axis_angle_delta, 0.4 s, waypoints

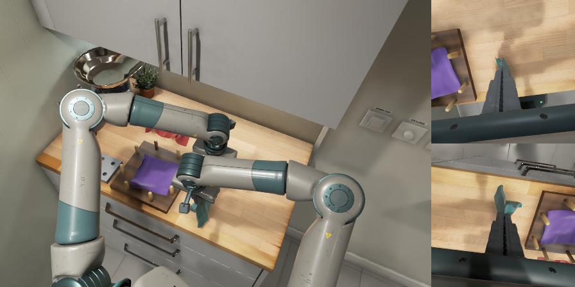R 452 112 166, 19 0 -98, 1 100 0, 2. L 556 111 165, 4 0 -100, 0 -100 0, 2. Base. Camera 17 -78 1092, 57 20 -79, 41 -91 6

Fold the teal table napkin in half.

right position: -1.0 1.0 6.3; rotation: -0.07 -1.00 0.03 1.5; gripper: 0.3
left position: -1.0 1.1 6.3; rotation: 0.13 -0.99 0.00 1.4; gripper: 0.5
base: 0.0 0.0 0.0
